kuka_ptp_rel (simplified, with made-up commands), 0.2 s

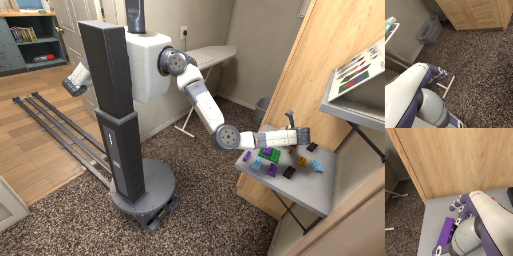R joints -25 49 54 70 101 -74 -13, 349 -654 51, 30 64 -70, 90 -43 0, 53, tips 15 1 125, 15 93 125, 6 44 74, -10 40 66, -21 39 59. L joints -31 33 22 134 59 -74 -31, 320 300 -11, 0 0 -100, -77 64 0, 96, tips 15 12 123, 21 -106 124, 4 -106 125, -13 -107 122, -28 -104 102. Torso joints 639. Camera -552 -631 610, 71 37 -60, 53 -85 10

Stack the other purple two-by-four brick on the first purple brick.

R: PTP_REL {A1 0.12, A2 0.01, A3 -0.13, A4 -0.17, A5 -0.01, A6 0.02, A7 -0.11}
R: GRIP(53.2)
L: PTP_REL {A1 0.08, A2 0.02, A3 -0.08, A4 0.01, A5 -0.07, A6 -0.04, A7 0.08}
